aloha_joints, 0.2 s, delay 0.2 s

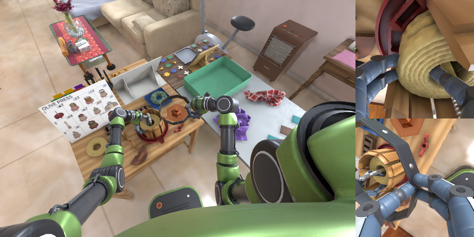R joints 16 -6 128 52 -84 127, 488 -203 1102, 30 23 -92, -60 -71 -37, 0, tips 0 -7 145, 12 7 146, -12 7 146. L joints -6 21 62 45 -63 132, 593 63 885, -18 -26 -95, 69 -72 7, 37, tips 0 27 145, 12 -26 146, -12 -28 146. Torso joints 767. Base. Camera 99 -19 1757, 49 -14 -86, -28 -96 0
[-0.096, 0.364, 1.086, 0.783, -1.105, 2.296, 0.29, 0.000, 0.027, 0.145, 0.012, -0.026, 0.146, -0.012, -0.028, 0.146, 0.278, -0.107, 2.242, 0.900, -1.467, 2.210, 0.00, 0.000, -0.007, 0.145, 0.012, 0.007, 0.146, -0.012, 0.007, 0.146, 0.767, 0.000, 0.000, 0.000]

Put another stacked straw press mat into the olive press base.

[-0.095, 0.362, 1.086, 0.788, -1.101, 2.290, 0.34, 0.000, 0.030, 0.145, 0.012, -0.030, 0.146, -0.012, -0.031, 0.146, 0.283, -0.110, 2.244, 0.910, -1.463, 2.206, 0.00, 0.000, 0.016, 0.131, 0.012, -0.010, 0.137, -0.012, -0.010, 0.137, 0.767, 0.000, 0.000, 0.000]
